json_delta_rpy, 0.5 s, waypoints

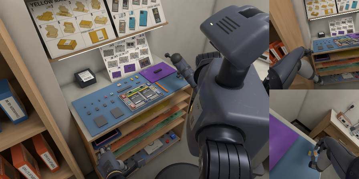R 150 -610 31, 1 0 -100, -66 -75 0, 13, tips 17 27 107, 17 67 107, 7 43 74, -10 40 66, -22 39 59. L 392 145 144, -4 -56 -83, -84 46 -27, 96, tips 15 12 123, 21 -106 124, 4 -106 125, -13 -107 122, -28 -104 102. Camera 219 468 817, 20 -73 -66, -97 -23 -4

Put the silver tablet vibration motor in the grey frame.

{"right": {"position": {"x": -2.2, "y": -1.8, "z": -0.5}, "rotation": {"roll": -0.1, "pitch": 0.3, "yaw": -0.5}, "thumb": {"thumb_x": 0.0, "thumb_y": -0.6, "thumb_z": 0.1}, "index": {"index_x": -0.3, "index_y": -0.1, "index_z": -0.1}, "middle": {"middle_x": 0.0, "middle_y": 0.8, "middle_z": -0.5}, "ring": {"ring_x": -0.1, "ring_y": 0.2, "ring_z": -0.6}, "little": {"little_x": 0.2, "little_y": -0.1, "little_z": 0.2}}, "left": {"position": {"x": -0.3, "y": -0.4, "z": 0.2}, "rotation": {"roll": 0.0, "pitch": 0.0, "yaw": 0.1}}}
